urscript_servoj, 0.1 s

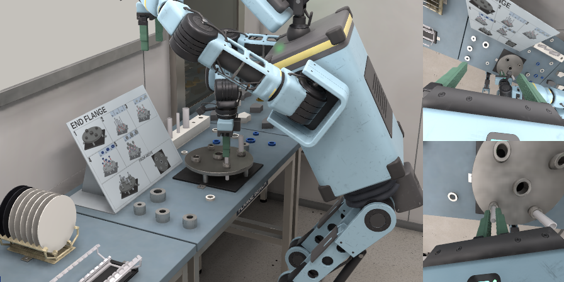R joints 120 7 -103 117 -93 77 -79, 326 27 107, 0 0 -100, 15 -99 0, 11. L joints 150 21 -86 68 -66 115 -127, 520 141 481, 0 0 -100, 0 -100 0, 110. Torso joints 401. Base. Camera -121 1867 908, 24 -90 -37, -97 -26 -1
servoj([2.0972, 0.1297, -1.7947, 2.0387, -1.6198, 1.3499, -1.3842]) # right
rq_move(229) # right
servoj([2.6120, 0.3669, -1.4937, 1.1806, -1.1568, 2.0111, -2.2133]) # left
rq_move(0) # left
set_torso([0.401])
set_base([0.000, 0.000, 0.0000])

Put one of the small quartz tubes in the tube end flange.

servoj([2.0884, 0.1283, -1.8036, 2.0352, -1.6330, 1.3444, -1.3841]) # right
rq_move(236) # right
servoj([2.6114, 0.3663, -1.4940, 1.1779, -1.1576, 2.0112, -2.2155]) # left
set_base([0.000, 0.000, 0.0001])
